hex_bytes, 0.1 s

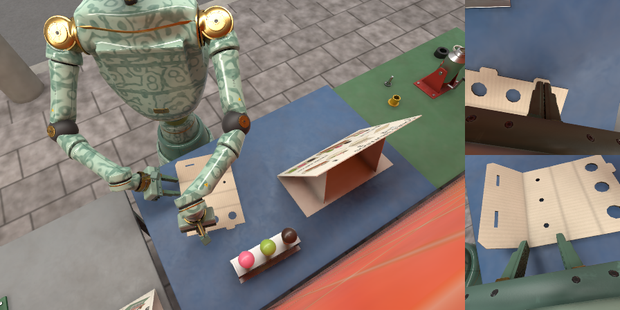R -244 939 423, 69 70 17, 24 1 -97, 46. L -138 936 257, 2 100 -9, -98 0 -22, 0. Base. Camera 980, -3 86 51, 100 3 0

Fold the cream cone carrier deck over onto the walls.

810813831800800800950801805856800800800FFF800800800
